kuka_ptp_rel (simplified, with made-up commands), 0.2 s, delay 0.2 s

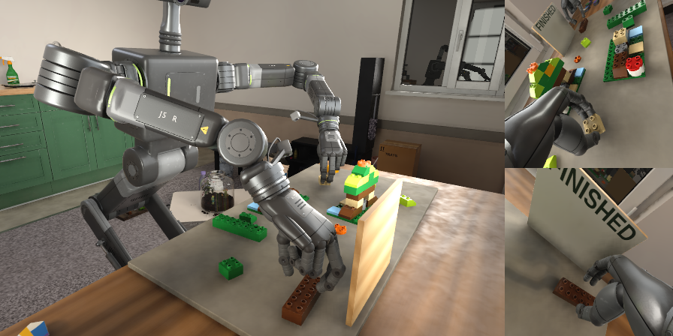R joints 106 41 -115 69 85 -39 30, 690 -296 805, 0 0 -100, 100 10 0, 41, tips 15 19 124, 24 75 125, 6 75 125, -10 40 66, -21 39 59. L joints 104 58 -111 109 90 -36 -5, 496 189 786, 0 0 -100, -60 80 0, 25, tips 15 -27 124, 24 -67 125, 6 -68 125, -10 -41 57, -21 -41 52. Torso joints 188. Base. Camera 880 -691 1117, -57 76 -31, 80 60 1

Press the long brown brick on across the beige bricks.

R: PTP_REL {A1 -0.16, A2 -0.11, A3 0.00, A4 -0.19, A5 0.06, A6 0.07, A7 -0.08}
L: PTP_REL {A1 -5.16, A2 -4.62, A3 7.75, A4 5.14, A5 -14.22, A6 -12.44, A7 24.88}
L: GRIP(11.0)
